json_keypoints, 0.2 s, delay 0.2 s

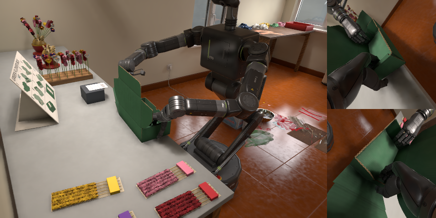R 600 -127 803, 21 -20 -96, 5 98 -19, 26, tips 15 26 124, 21 68 125, 4 68 125, -12 68 122, -27 70 109. L 590 138 788, 22 -2 -97, 3 100 -1, 37, tips 15 -21 124, 21 -73 125, 4 -73 125, -12 -73 122, -28 -75 109. Base. Camera 1107 875 1439, -52 -69 -50, -82 57 6
{"right": {"points": [574.7, -103.3, 917.6, 598.4, -149.9, 807.1, 601.0, -104.3, 798.2], "thumb": [14.9, 26.2, 124.2], "index": [20.9, 67.6, 125.0], "middle": [3.6, 67.7, 125.1], "ring": [-12.3, 68.3, 121.6], "little": [-27.2, 70.5, 109.1]}, "left": {"points": [563.0, 140.3, 904.8, 590.6, 166.3, 787.4, 588.6, 109.2, 788.2], "thumb": [15.0, -20.5, 123.7], "index": [21.1, -72.6, 125.1], "middle": [4.5, -72.6, 124.7], "ring": [-12.3, -73.3, 121.9], "little": [-27.6, -75.1, 109.4]}, "base": [0.0, 0.0, 0.000]}

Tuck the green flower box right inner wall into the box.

{"right": {"points": [564.9, -97.9, 986.0, 587.3, -150.0, 876.0, 591.1, -90.6, 865.3], "thumb": [14.8, 16.7, 124.2], "index": [20.9, 76.9, 125.0], "middle": [3.7, 77.0, 125.1], "ring": [-12.3, 77.6, 121.6], "little": [-27.1, 79.3, 109.1]}, "left": {"points": [571.6, 139.5, 885.2, 603.6, 166.3, 769.0, 601.5, 108.8, 769.4], "thumb": [15.0, -21.1, 124.3], "middle": [4.5, -72.6, 124.8], "ring": [-12.3, -73.6, 121.1], "little": [-27.7, -75.3, 109.4]}, "base": [-0.1, 0.1, 0.000]}
